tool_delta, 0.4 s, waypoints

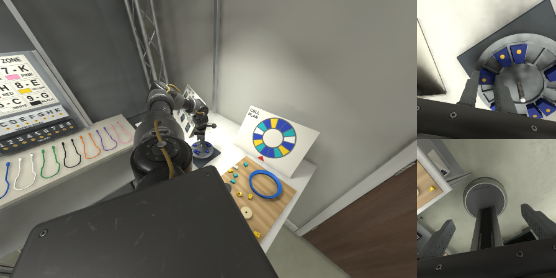R 268 387 -67, 0 100 0, 39 0 -92, 110. L -45 647 723, 1 98 20, -3 20 -98, 24. Base. Head 67 41. Camera 719, 0 66 75, 100 0 0

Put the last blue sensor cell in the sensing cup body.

R500500500 L500502504483500500492 B500500500
